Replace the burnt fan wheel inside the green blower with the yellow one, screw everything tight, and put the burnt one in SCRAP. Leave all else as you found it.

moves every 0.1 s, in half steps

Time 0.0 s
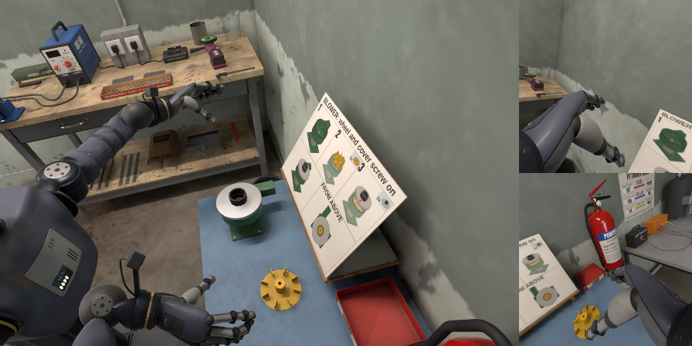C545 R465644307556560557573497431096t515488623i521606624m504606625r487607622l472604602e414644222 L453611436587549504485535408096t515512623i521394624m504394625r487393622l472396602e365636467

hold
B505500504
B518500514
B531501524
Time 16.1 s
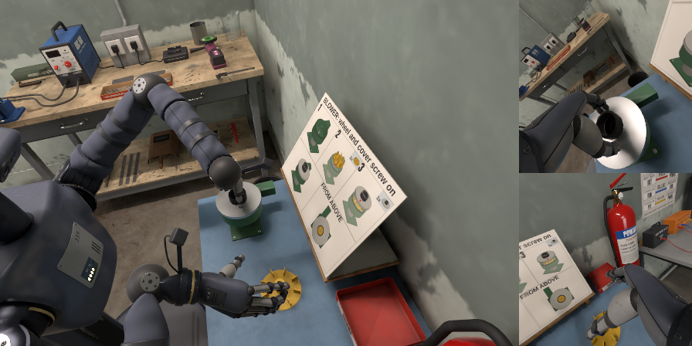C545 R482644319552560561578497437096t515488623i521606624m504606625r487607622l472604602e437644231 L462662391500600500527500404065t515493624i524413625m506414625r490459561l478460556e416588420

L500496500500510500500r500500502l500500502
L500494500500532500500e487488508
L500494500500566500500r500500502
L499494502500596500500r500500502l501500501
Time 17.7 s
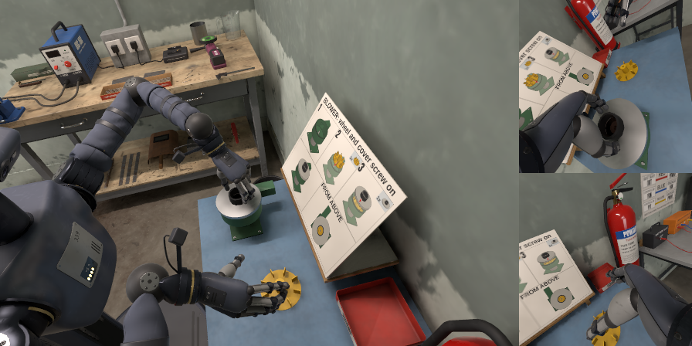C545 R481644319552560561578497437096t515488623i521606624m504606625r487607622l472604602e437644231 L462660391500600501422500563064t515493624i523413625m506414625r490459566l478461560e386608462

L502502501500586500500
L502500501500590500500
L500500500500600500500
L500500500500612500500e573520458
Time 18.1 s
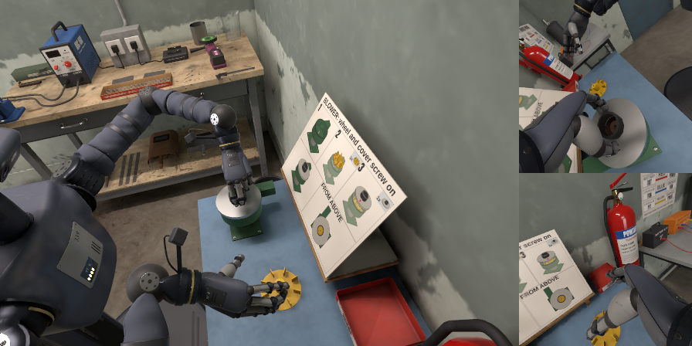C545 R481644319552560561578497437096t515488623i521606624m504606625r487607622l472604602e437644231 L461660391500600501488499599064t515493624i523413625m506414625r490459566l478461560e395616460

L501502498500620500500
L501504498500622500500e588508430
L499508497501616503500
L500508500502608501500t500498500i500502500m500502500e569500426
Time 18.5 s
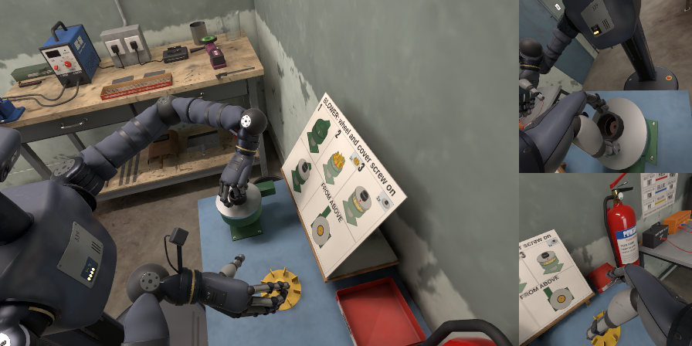C545 R482644319552560561578497437096t515488623i521606624m504606625r487607622l472604602e437644231 L462661391500600499568501573064t515493624i523413625m506414625r490459566l478461560e412619447

L500508500503582499500t500490500i500510500m500510500
L500506500503548499500t500488500i500512500m500512500
L499504502503522499500t500489500i500511500m500511500
L499500502502508501500t500498500i500499500m500499500
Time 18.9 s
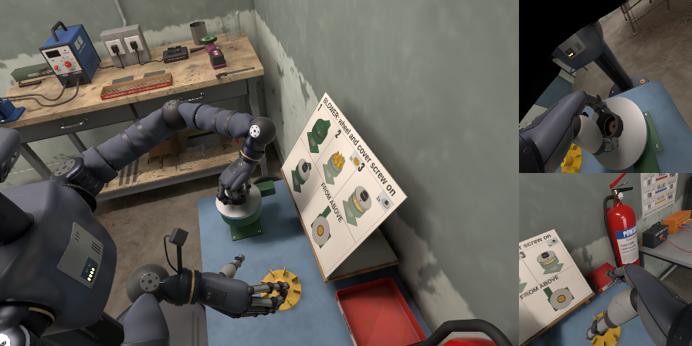C545 R481644319552560561578497437096t515488623i521606624m504606625r487607622l472604602e437644231 L462662391500600499588500548048t516486625i524423626m506423626r490459566l478461560e419619439

Lt500489498i500502499m500502498r500500498l501499498
Lt501480497i499506499m500506498r500500497
Lt501480496i499509499m500509498l501499497
L498500499501482498500t501478496i499512499m500512498r500500497
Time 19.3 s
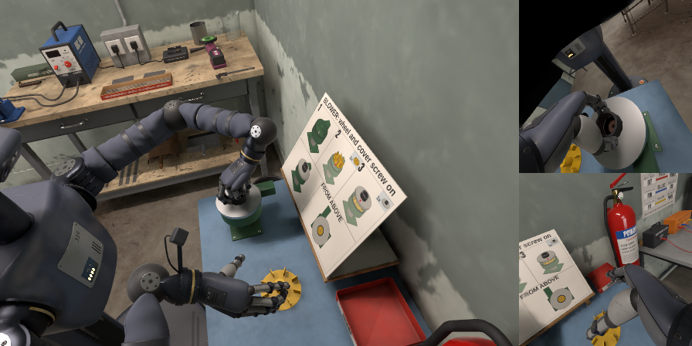C545 R482644319552560561578497437096t515488623i521606624m504606625r487607622l472604602e437644231 L462662391500600500587500549047t515484624i524422625m506422625r490459563l479460557e419619439

L498500499501456498500r500500497l500500498
L500500500500424500500i499511498l500500498e457498551
L500500500500396500500r500500497l500500498
L500500500500382500500l500499498e420492576
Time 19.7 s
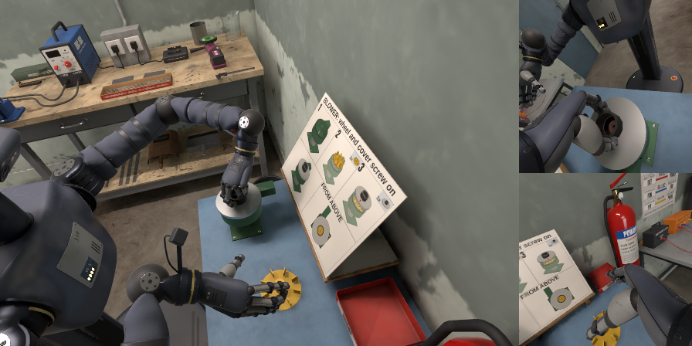C545 R482644319552560561578497437096t515488623i521606624m504606625r487607622l472604602e437644231 L462662391500600501543499590046t515484624i524424625m507423625r490459560l479460554e411619448

L499500502498378499500
L499500502498382499500t502477495r500499497l500499498e415484560
L500500500499390497500
L500500500501398498500e436464529
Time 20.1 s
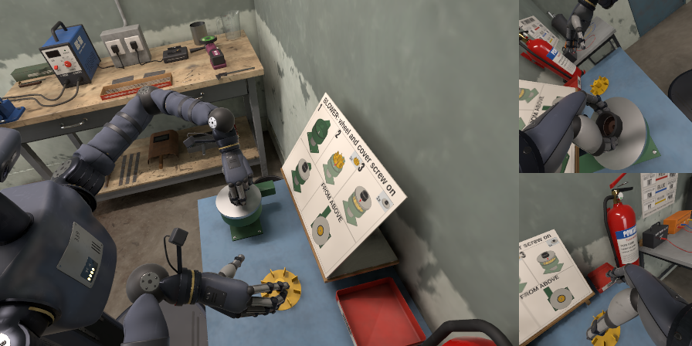C545 R481644319552560561578497437096t515488623i521606624m504606625r487607622l472604602e437644231 L462662391500600501462499593046t514484624i524423625m507423625r490459557l478459552e394616461

L500500500498408499500t503477495r500499499l500499499
L500500500498416499500e465458505
L500500500500418500500
L500500500500418500500
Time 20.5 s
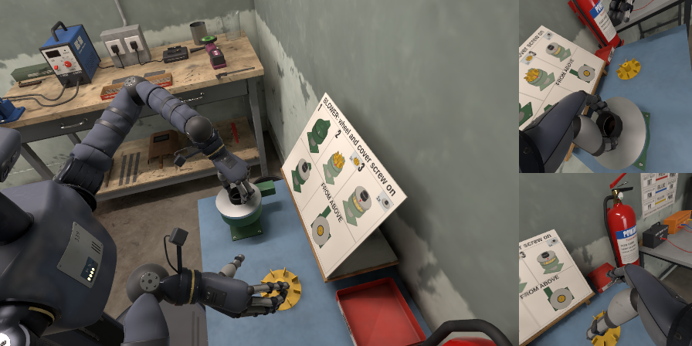C545 R481644319552560561578497437096t515488623i521606624m504606625r487607622l472604602e437644231 L462662391500600500419500559046t515484624i524423625m507423625r490458556l478458551e386607462

L500500500500418500500e510476485
L500500500500416500500
L500500500501408503500t504478496r500499499
L500500500501402503500
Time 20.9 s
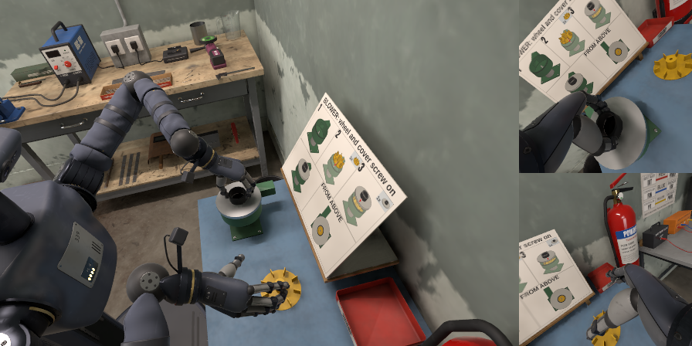C545 R482644319552560561578497437096t515488623i521606624m504606625r487607622l472604602e437644231 L462662391500600500400500492046t516484624i524423625m506423625r490457556l478458551e390601457

L500500500502394501500
L500500500500384500500e576452412
L501500498500378500500
L501500498502376501500e573474402
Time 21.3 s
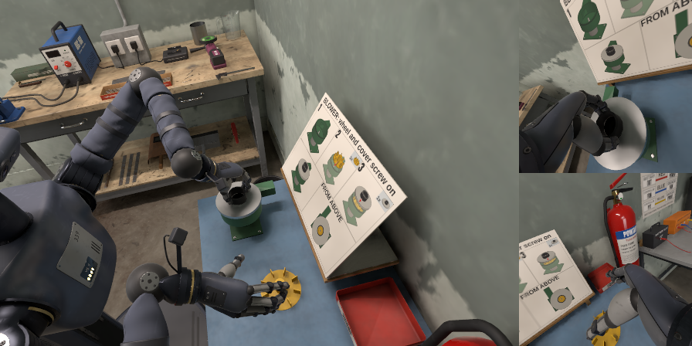C545 R481644319552560561578497437096t515488623i521606624m504606625r487607622l472604602e437644231 L462662391501600499440500420046t516484624i524423625m506423625r490457556l478458551e405592441

L500500500501376503500
L500500500501380503500e550492418
L498500499501398503500e533486428
L499500497501424503500e517482444
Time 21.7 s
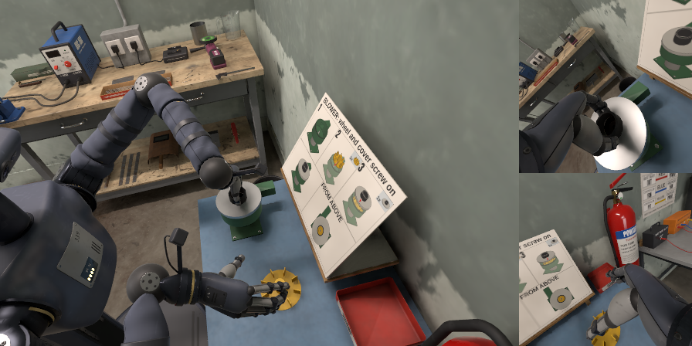C545 R482644319552560561578497437096t515488623i521606624m504606625r487607622l472604602e437644231 L462662391501600500514500401046t517484624i524423625m506423625r490457556l478458551e415589424

L501496498499456502500
L500492500t501477495
L500484500
L500476500
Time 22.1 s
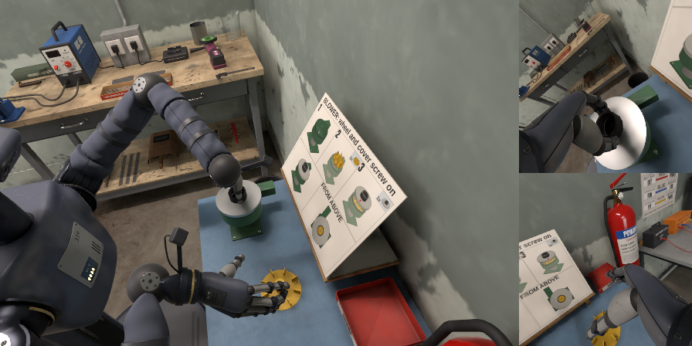C545 R482644319552560561578497437096t515488623i521606624m504606625r487607622l472604602e437644231 L462659391500600500527500404046t517484624i524423625m506423625r490457556l478458551e416588421

L498472499e490482493
L498472499e488476489
L498478499e489478488
L500486500e491484489
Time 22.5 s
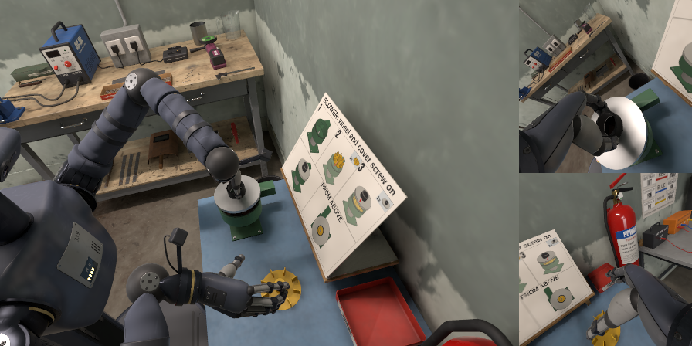C545 R482644319552560561578497437096t515488623i521606624m504606625r487607622l472604602e437644231 L462654391500600500527500404046t517484624i524423625m506423625r490457556l478458551e414584419

Le496490492
hold
Lt500478496m500511497
hold
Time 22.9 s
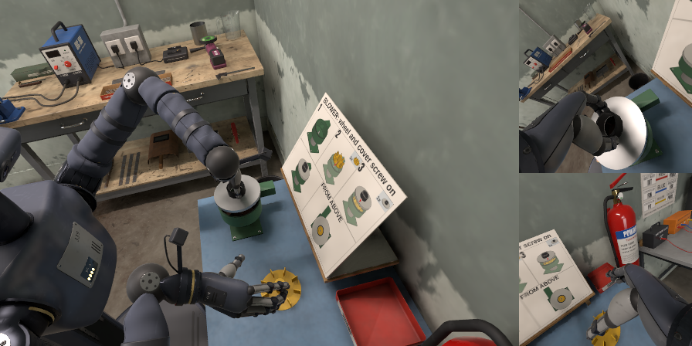C545 R482644319552560561578497437096t515488623i521606624m504606625r487607622l472604602e437644231 L462654391500600500527500404046t516484624i524423625m506423625r490457556l478458551e413582418

hold
Rr500499500
Ri501500500m501500500r500482501l500495503
Ri502500500r501452490l503467506
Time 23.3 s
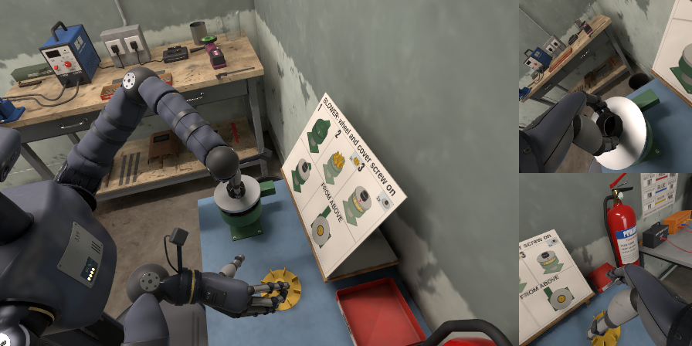C545 R482644319552560561578497437096t515488623i522605624m504606625r488595623l472601604e437644231 L462654391500600500527500404046t516484624i524423625m506423625r490457556l478458551e413582418

Ri502500500m502500500r502438461l507440489
Rr502456449l507443460
Rl502471455
Rr501498481
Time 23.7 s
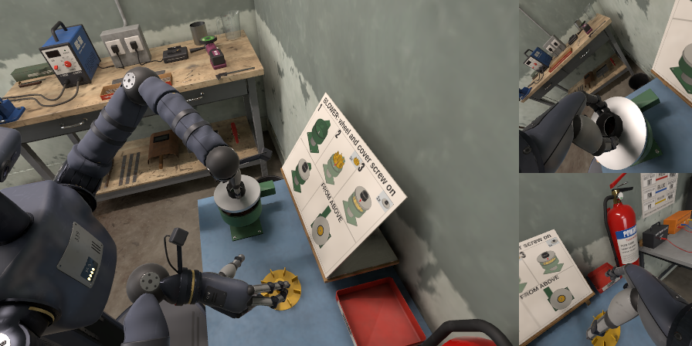C545 R482644319552560561578497437096t515488623i523606624m506606625r490540574l478538571e437644231 L462654391500600500527500404046t516484624i524423625m506423625r490457556l478458551e413582418

Rl501501489
Rr500500495l501500495 L500498500
L502488508501502498500
R498500503498498499500t500503501i501494501m500497500 L504476519503506495500
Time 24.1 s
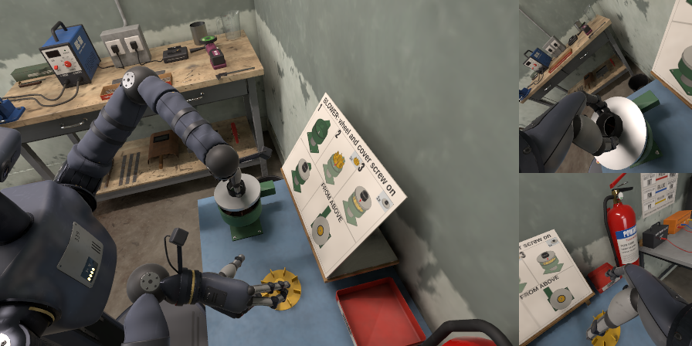C545 R482644319552560561578497437096t515488623i523605624m506606625r490540566l479539560e437644231 L462653392501600501525500403046t516484624i524423625m506423625r490457556l478458551e413582419

R493496524490492490500t500505501i501492501m500495500 L512478550508516489500
R485494550477482481500i500493501m500495500 L520488580513526482500
R479492583462470471500t500506501m500495500 L526494606518532478500
R474490608449460462500m500495500 L528492617522536476500
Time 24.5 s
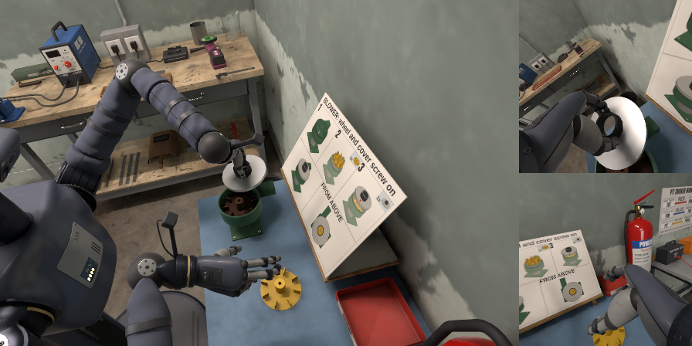C545 R478643332552564557584472454089t515494624i524597626m506600625r490540566l479539559e442643238 L467650411515598509507509401046t516484624i524423625m506423625r490457556l478458551e406580428

R469490622442452457500t500507501i500497500m500497500e544464577 L529492620526538477500e448524586
R465492627441446459500t500502500i500499500m500498500e538452575 L530494618528538478500e450550599
R465500627442442464500t500506501i500498500m500497500e530450569 L532496619529536479500e450574604
R467512628442438472500t500498500i500502500m500499500e522452566 L533496620530536477500e443590604
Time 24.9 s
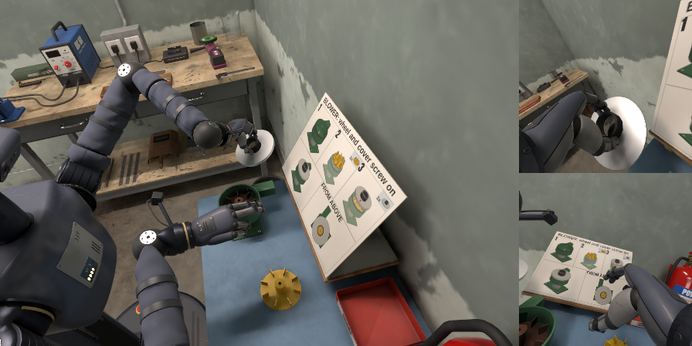C545 R471643358551572548579439508081t515500625i523595626m506596625r490540566l479539559e450634254 L474649436534592522483529406046t516484624i524423625m506423625r490457556l478458551e394590448

R469530625445434484500e515458559 L533494620534534480500e437606598
R471542619450434495500t500497499e511462554 L532494619535534481500e429608585
R477546603460438501500e507470549 L528496617535532481500e428600565
R480544588469442506500e504474547 L526494613536528483500
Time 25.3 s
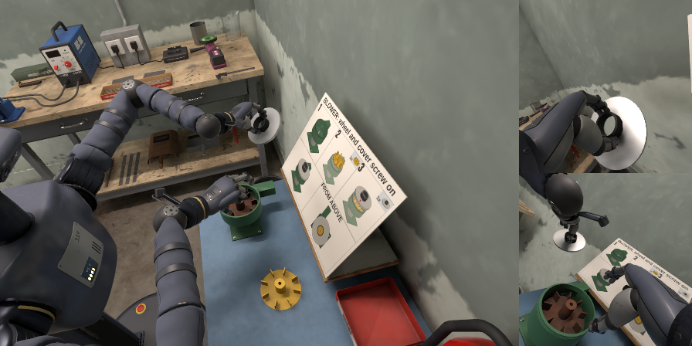C545 R464652382534585540559448561085t515497625i524597626m506596625r490540566l479539559e452625267 L481647462551580533467553422046t516484624i524423625m506423625r490457556l478458551e380611465

R485538567478454507500 L524494595532522486500
R490526546487468508500 L519494571525518488500e462542520
R496514524494482505500 L511498540515510493500e476532513
R499504509
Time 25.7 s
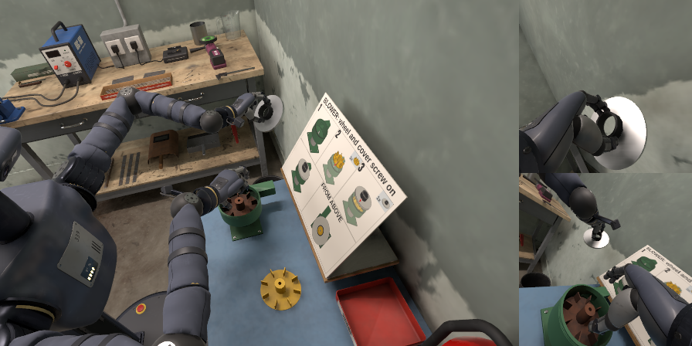C545 R462658391523590537546456577085t515497624i524597626m506596625r490540566l479539559e453622274 L485647475559571538463566435046t516484624i524423625m506423625r490457556l478458551e372619470

R497502501502498501500 L500496500
R499498497
hold
L500500500
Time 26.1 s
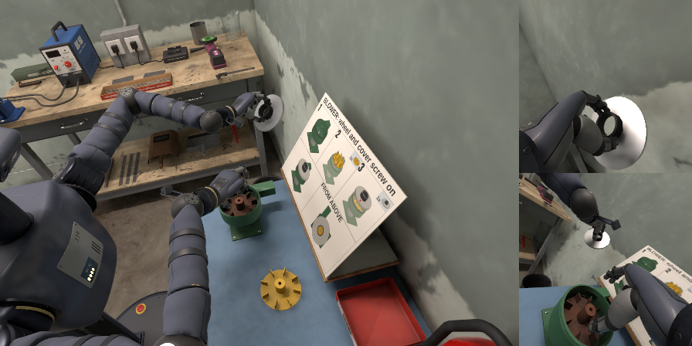C545 R462658391523590538546456577085t515497624i524597626m506596625r490540566l479539559e453622274 L485646475559571539463566435046t516484624i524423625m506423625r490457556l478458551e372620470

R501502498
R509508494
R518516488
R520524489
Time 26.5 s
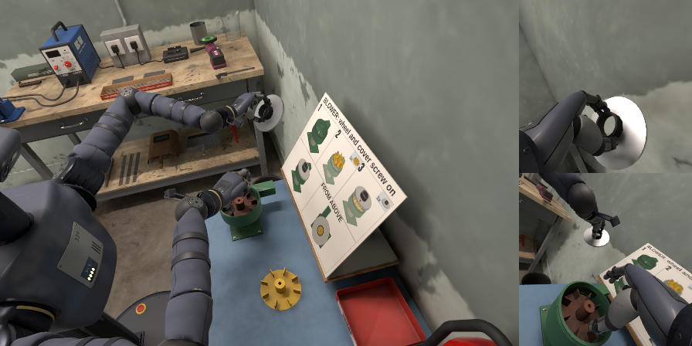C545 R464659390523590538546456577085t515497624i524597626m506596625r490540566l479539559e453624273 L485646475559571539463566435046t516484624i524423625m506423625r490457556l478458551e372620470

R513530495
R507536497
R503536499
R510526500
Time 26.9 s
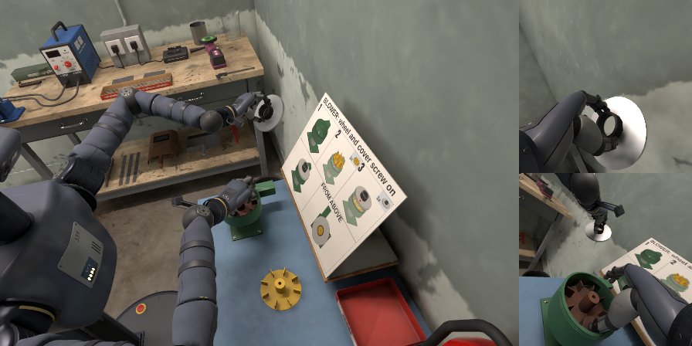C545 R466666389523590538546456577084t515497624i524597626m506596625r490540566l479539559e453629272 L485646475559571539463566435046t516484624i524423625m506423625r490457556l478458551e372620470

R521514498
R532506500
R537500506t499500500e500488510
R545500519
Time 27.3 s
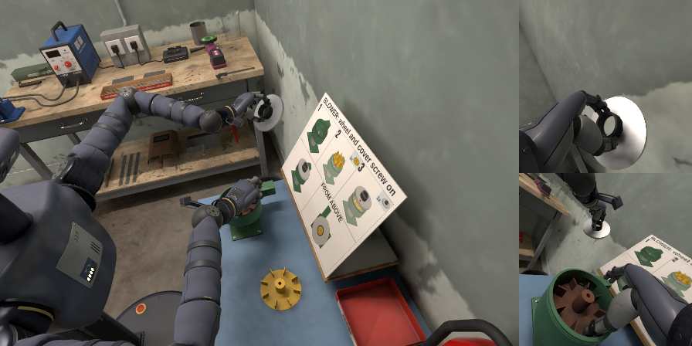C545 R472668390522590538547456577091t522490623i524597626m506596625r490540566l479539559e453629272 L484646475559571539463567435046t516484624i524423625m506423625r490457556l478458551e372620470

R552502534t492506501
R544502555t491510502
R526500572t494508501
R492496575
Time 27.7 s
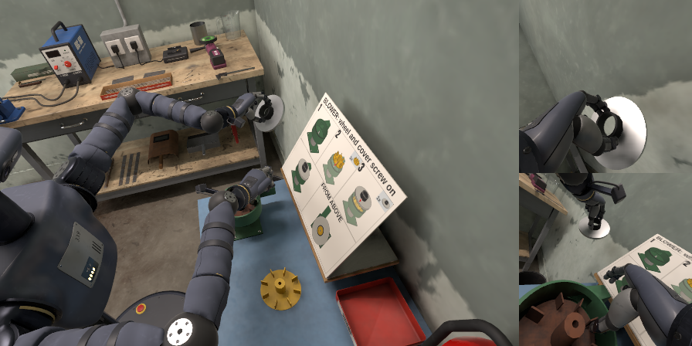C545 R479669403522590537547457577084t512498624i524597626m506596625r490540566l479539559e453628283 L485647475559571539463566435046t516484624i524423625m506423625r490457556l478458551e372620470

R466496569e494498569
R443498553t501502500e494502547
R429498531
R422498500t503500501
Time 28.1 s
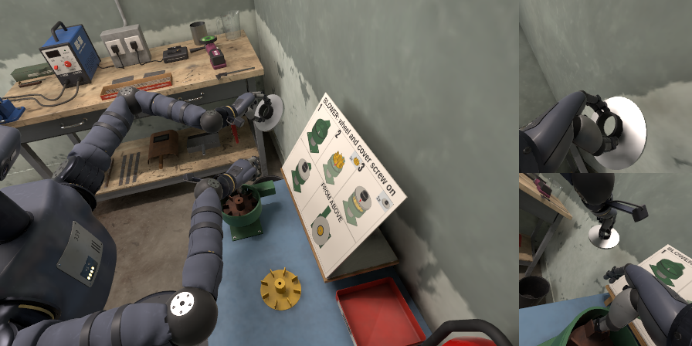C545 R467668412523590538546456577081t511501624i524597626m506596625r490540566l479539559e452629294 L485647475559571539463566435046t516484624i524423625m506423625r490457556l478458551e372619470

R425500472500500500500t504499501
R443498448t505497500e506504456
R465500432e506496439
R495502423t503496499e504494427
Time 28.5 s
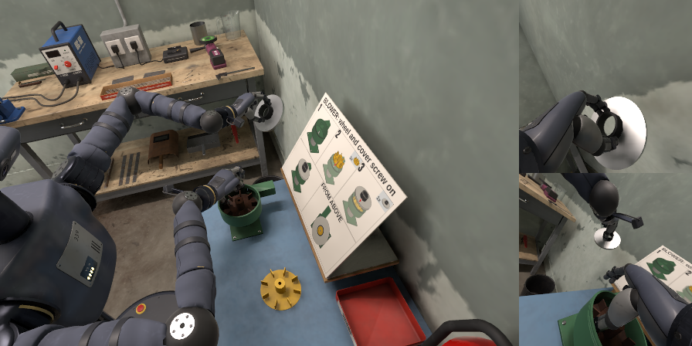C545 R456668400523590538546456577082t516500625i524597626m506596625r490540566l479539559e453631286 L485647475559571538463566435046t516484624i524423625m506423625r490457556l478458551e372619470

R521502424e502496421
R548498438t500496499e498490433
R566500458t499496499
R575500486
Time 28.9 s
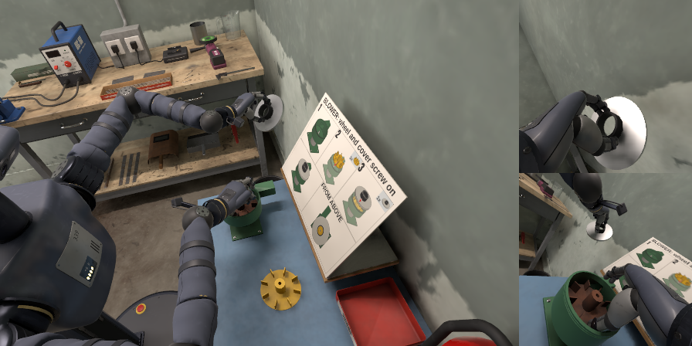C545 R467668390523590538546456577085t518497624i524597626m506596625r490540566l479539559e453629273 L485646475559571539463566435046t516484624i524423625m506423625r490457556l478458551e372619470

R577498515t497496499
R565498543t496498500
R546500564t496500500
R515498574t497502501e499494572
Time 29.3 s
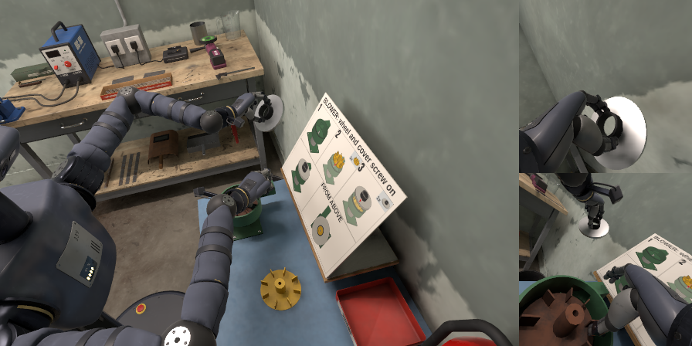C545 R478668398522590537546457577089t515492624i524597626m506596625r490540566l479539559e453628280 L485646475559571539463566435046t516484624i524423625m506423625r490457556l478458551e372619470

R488498577t499504501e495494574
R460498565t500505501e494502561
R440498548t501505501e495512543
R426498522t502504501e498516520
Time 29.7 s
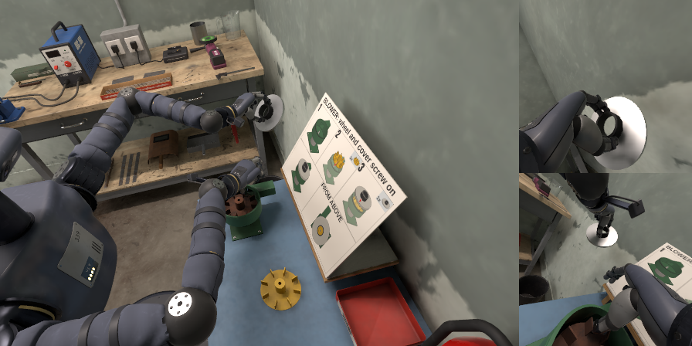C545 R470668412522590538546456577085t512497624i524597626m506596625r490540566l479539559e452628293 L485646475559571539463566435046t516484624i524423625m506423625r490457556l478458551e372620470

R421498494e501512498
R431498466t503501500e504502473
R447500443
R473500427t503498499
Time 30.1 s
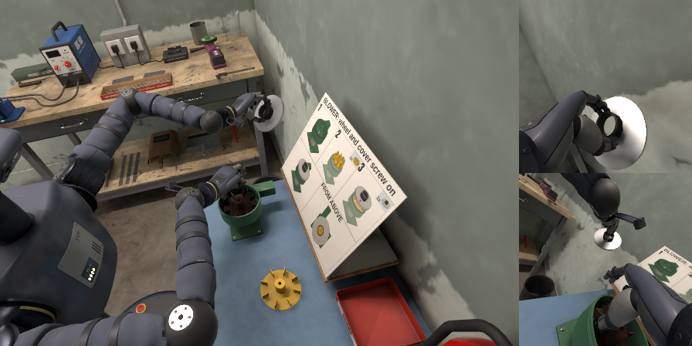C545 R457668403523590538546456577082t515500625i524597626m506596625r490540566l479539559e453629289 L485647475559571539463566435046t516484624i524423625m506423625r490457556l478458551e372620470

R499498421t502497499
R529502427t501496499
R553502442e497488434
R569502467t499495499
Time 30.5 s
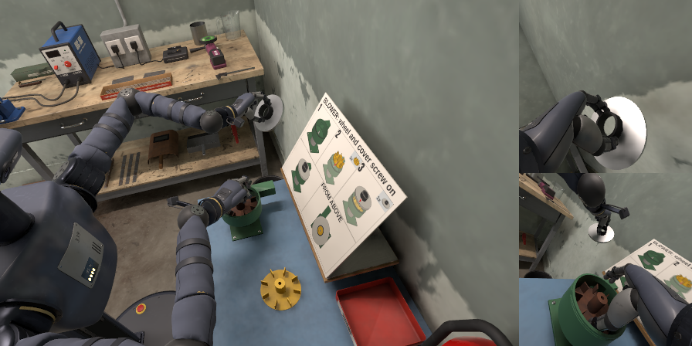C545 R464668390523590538546456577082t519500625i524597626m506596625r490540566l479539559e453629274 L485647475559571539463566435046t516484624i524423625m506423625r490457556l478458551e372620470

R578498493t497494499
R570498515t496496499
R553498529
R530500533t497500500
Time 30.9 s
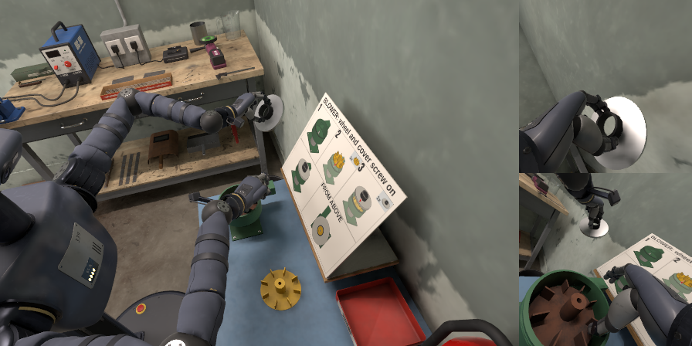C545 R476668393522590538546456577088t516493623i524597626m506596625r490540566l479539559e453627275 L485646475559571539463566435046t516484624i524423625m506423625r490457556l478458551e372620470

R517498529t498502501e501492530
R507498515
R502498504t499504501
hold
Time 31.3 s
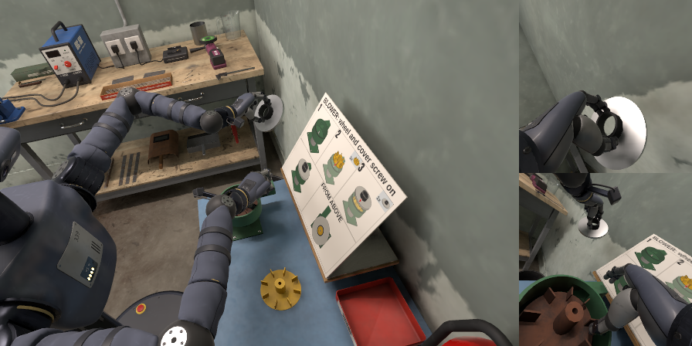C545 R478668397522590538546456577087t514495624i524597626m506596625r490540566l479539559e453626279 L485647475559571539463566435046t516484624i524423625m506423625r490457556l478458551e372620470

Rt500504501
hold
Rt501503501
hold
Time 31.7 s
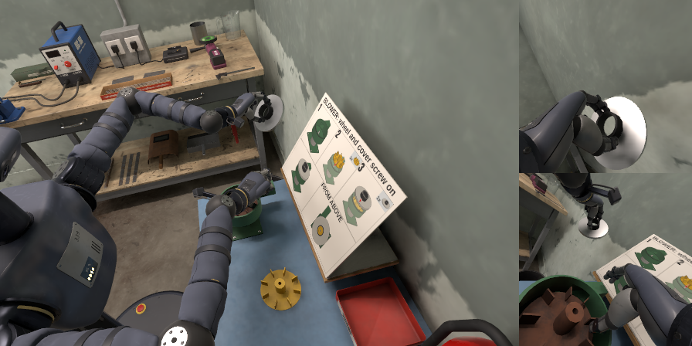C545 R478668397523590538546456577085t514497625i524597626m506596625r490540566l479539559e453626279 L485646475559571539463566435046t516484624i524423625m506423625r490457556l478458551e372620470

R502500501
R503500514t501502500
R504500529
R499500548
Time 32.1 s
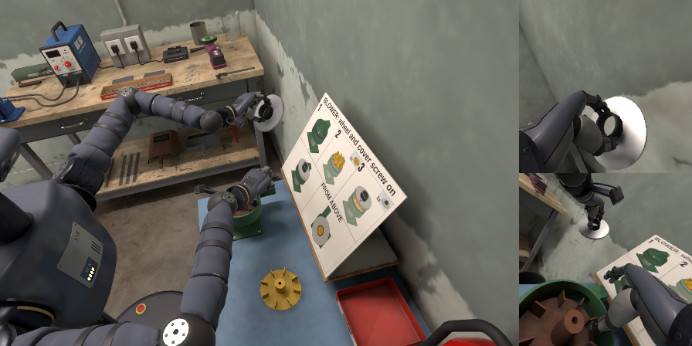C545 R479668400523590538546456577085t514497625i524597626m506596625r490540566l479539559e453626282 L485646475559571539463566435046t516484624i524423625m506423625r490457556l478458551e372620470

R487500557t501502500
R468498553
R452498545e495502543
R439498528e496502531
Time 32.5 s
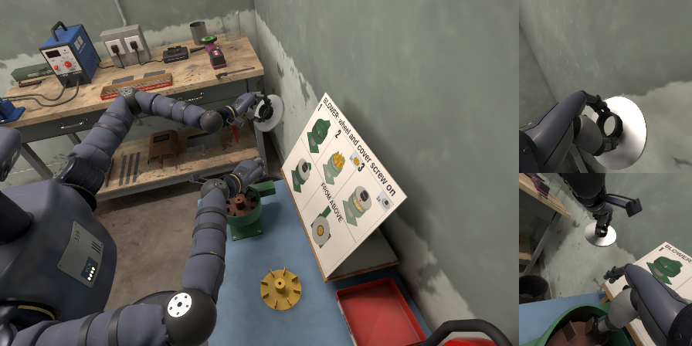C545 R471668411522590538546456577083t514499624i524597626m506596625r490540566l479539559e452627293 L485646475559571539463566435046t516484624i524423625m506423625r490457556l478458551e372620470

R431498508t502500500e499506509
R433500485t502499500e502510490
R441500466e505506472
R456500448t502498500e505500457
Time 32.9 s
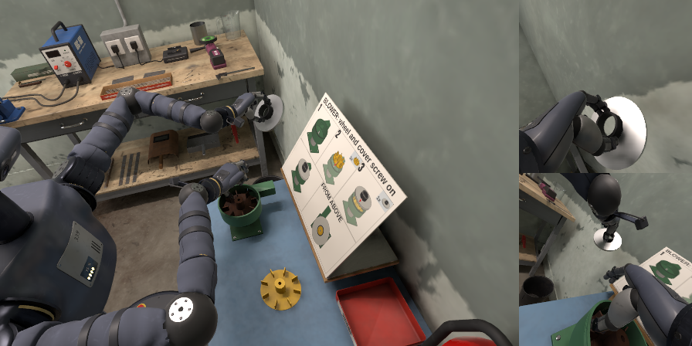C545 R458667407523590538546456577083t515499625i524597626m506596625r490540566l479539559e453628292 L485646475559571538463566435046t516484624i524423625m506423625r490457556l478458551e372619470

R473500437t501497500
R494500435t501497499
R511498442t500497499
R521500456
